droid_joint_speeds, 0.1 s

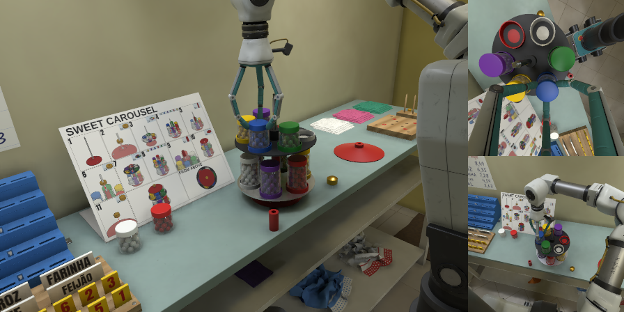R joints 128 18 -110 92 -59 81 119, 479 44 239, 0 0 -100, -61 79 0, 43, tips 0 -25 199, 26 15 199, -25 15 199. Torso joints 286. Base. Camera -123 618 527, 71 -58 -41, -65 -76 -6

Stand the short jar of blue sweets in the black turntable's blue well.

[0.01, 0.00, -0.02, 0.02, 0.00, -0.02, 0.00, 0.84, 0.000, 0.000, 0.000, 0.000, 0.000, 0.000, 0.000, 0.000, 0.000, -0.001, 0.000, 0.000, 0.00]
